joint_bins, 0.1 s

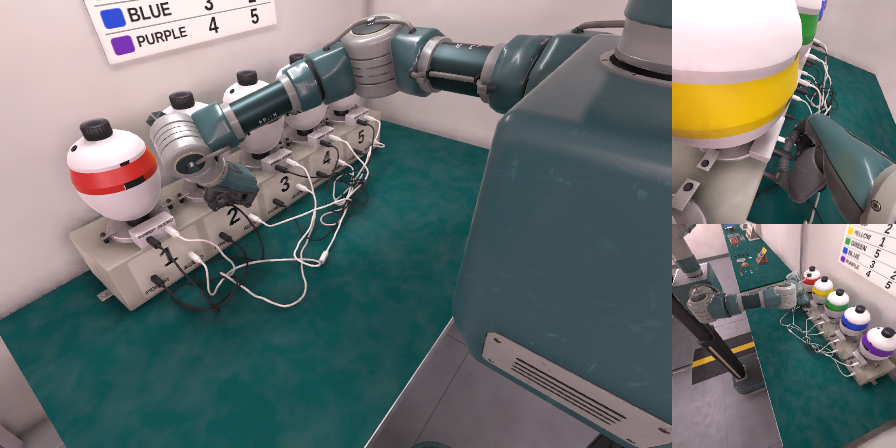R joints 88 11 -105 75 -114 98 -15, 624 -27 112, 32 9 -94, -3 -99 -11, 0, tips 17 36 106, 19 56 108, 7 45 62, -10 43 56, -22 42 51. Torso joints 701. Base. Camera 63 287 538, 51 -59 -62, -77 -64 -3

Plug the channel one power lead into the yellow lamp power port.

128 128 128 129 128 128 129 1 128 128 128 128 129 127 128 128 128 128 128 128 128 128 128 128 128 128 128
